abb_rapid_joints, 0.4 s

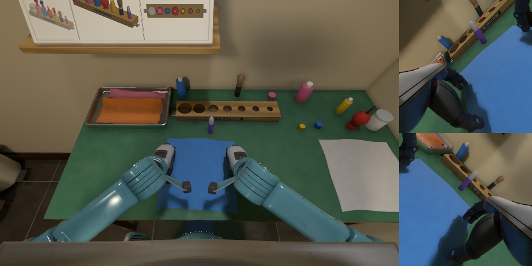R joints 12 24 -51 124 -12 -86 56, 361 -101 796, 1 0 -100, 100 -2 1, 71, tips 15 4 125, 21 89 125, 4 90 126. L joints 11 22 -49 123 -11 -85 52, 366 95 796, 0 0 -100, -100 2 0, 74, tips 15 -3 124, 21 -91 125, 4 -91 125. Torso joints 319. Base. Head 0 57. Camera 134 0 1361, 54 0 -84, 0 -100 0
T_ROB_R: MoveAbsJ [11.6,24.1,-51.2,123.8,-12.1,-86.3,56.4], vmax, fine, tool0;
T_ROB_R: g_MoveTo 71.0;
T_ROB_R: Set_thumb [15.1,3.8,124.6];
T_ROB_R: Set_index [21.4,89.5,125.5];
T_ROB_R: Set_middle [3.7,90.1,125.5];
T_ROB_L: MoveAbsJ [10.7,22.1,-48.8,122.7,-11.4,-84.8,51.6], vmax, fine, tool0;
T_ROB_L: g_MoveTo 73.6;
T_ROB_L: Set_thumb [14.6,-2.9,124.2];
T_ROB_L: Set_index [21.5,-91.4,125.4];
T_ROB_L: Set_middle [4.1,-91.5,125.3];
Set_torso [319.4];
Set_base [0.0,0.0,0.0];
Set_head [0.0,57.3];

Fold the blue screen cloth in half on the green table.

T_ROB_R: MoveAbsJ [10.3,23.3,-51.7,120.6,-14.3,-83.8,58.2], vmax, fine, tool0;
T_ROB_R: g_MoveTo 69.6;
T_ROB_R: Set_thumb [15.0,4.4,124.4];
T_ROB_R: Set_index [21.4,88.6,125.5];
T_ROB_R: Set_middle [4.7,90.1,125.5];
T_ROB_L: MoveAbsJ [10.1,22.9,-48.9,119.6,-11.1,-80.3,51.7], vmax, fine, tool0;
T_ROB_L: g_MoveTo 68.6;
T_ROB_L: Set_thumb [14.7,-5.1,124.2];
T_ROB_L: Set_index [21.5,-88.4,125.4];
T_ROB_L: Set_middle [3.9,-89.5,125.3];
Set_base [0.0,0.2,0.0];
Set_head [0.1,57.3];
